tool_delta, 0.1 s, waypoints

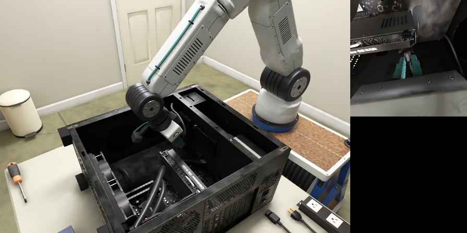R 7 544 593, 40 88 26, -60 3 80, 17. Camera 721, 0 60 80, 100 1 0

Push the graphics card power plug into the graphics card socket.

R506497509501499510483
